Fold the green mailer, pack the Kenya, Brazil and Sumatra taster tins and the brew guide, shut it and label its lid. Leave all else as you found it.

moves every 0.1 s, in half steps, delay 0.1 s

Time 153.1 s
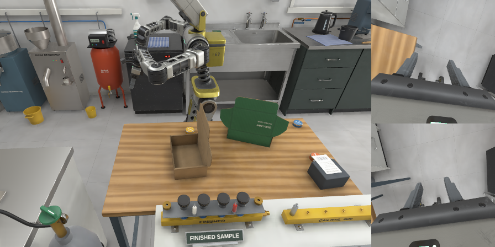C537 R411668657465593496488500599050e470618722 L422669562465593496488500599068e475619499

B426500500
B427500501
B428500501
B430500500
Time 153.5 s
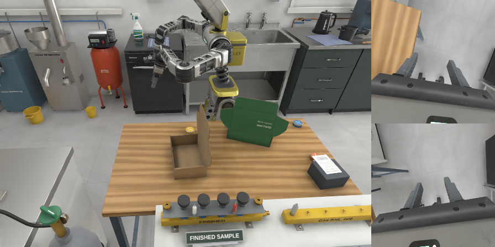C537 R442668660464593495488500599050e501618726 L454669566464593496488500599068e507619503

B432500500
B436500500
B440500501
B444500501
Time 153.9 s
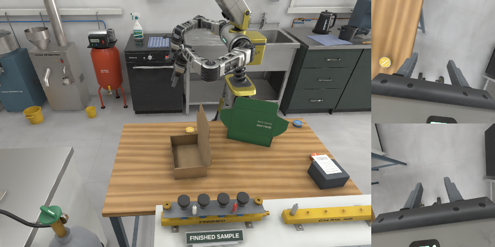C537 R471668664464593495488500599050e529618729 L482669569464593496488500599068e534619506

B448500500
B453500500
B459500500
B465500500
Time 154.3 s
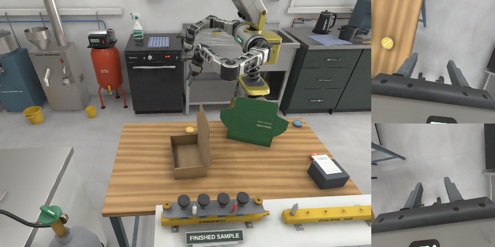C537 R492668666464593495488500599050e549618732 L504669572464593496488500599068e555619508

B471500500
B478500500
B485500500
B492500500
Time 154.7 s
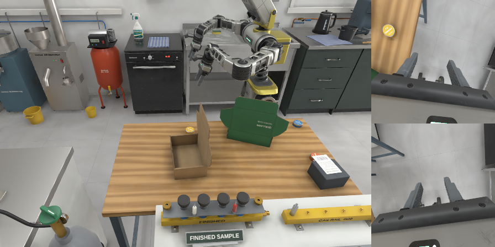C537 R504668667464593495488500599050e559618733 L515669573464593496488500599068e565619510

B497500502
B500500507
B501500515
B500500524
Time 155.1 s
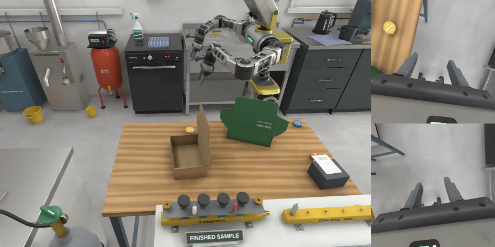C537 R504668666465593495486500599050e557618731 L517669572465593495487500599068e568619508

R498500498 L500500498 B499500533
L500500498500498500500 B499500540
B500500548
B500500555
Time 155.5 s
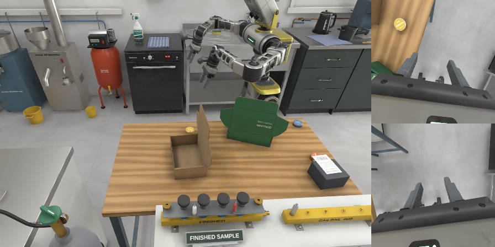C537 R500668653465593491476500597050e545618723 L523669561465593491476500597068e581619503

R500500498 L500500498 B500500561
L502500498 B500500566
B500500571
B500500576
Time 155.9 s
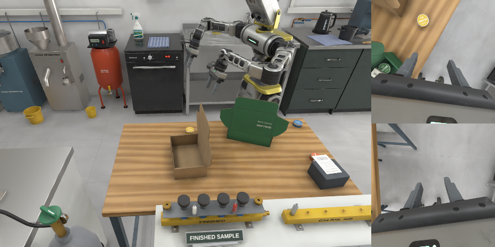C537 R496668629468593485458500591050e526618705 L535669543468593485458500591068e605619497

B500500579
B500500582
B500500583
B500500584
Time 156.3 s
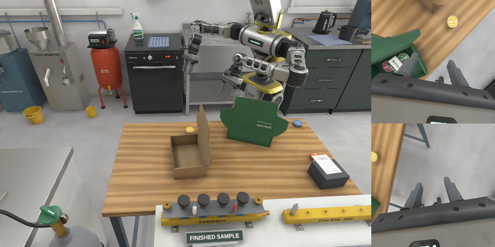C537 R497668599472593478438500578050e508618679 L556669524472593478438500578068e635619496

B500500583
B500500582
B500500580
B500500578
